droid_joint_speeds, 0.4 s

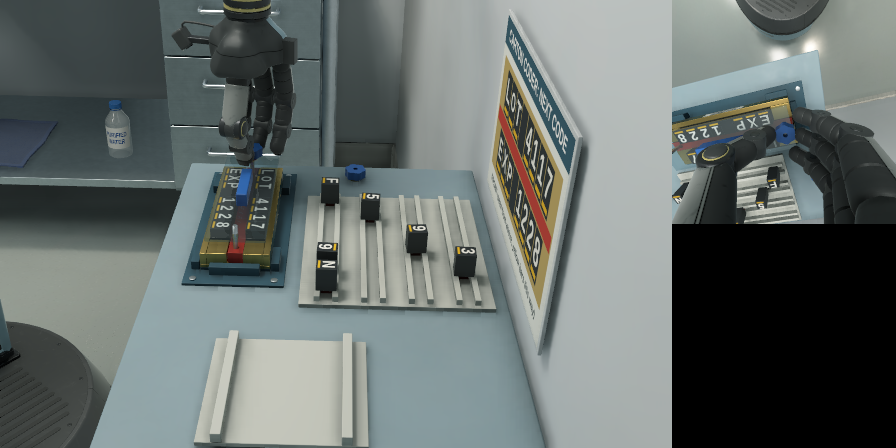R joints -76 63 -61 117 -105 -53 38, 556 281 75, 0 -1 -100, -38 92 -1, 24, tips 0 -23 176, 30 20 177, 0 24 179, -30 19 177. Torso joints 627. Base. Camera 1296 -446 572, -54 66 -52, 77 64 2

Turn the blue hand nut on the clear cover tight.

[-0.06, 0.11, -0.11, 0.00, 0.11, -0.14, 1.50, 0.94, 0.000, 0.005, -0.001, 0.000, -0.002, 0.000, 0.000, -0.002, -0.001, 0.000, -0.003, 0.000, 0.000, 0.000, 0.000, 0.000]
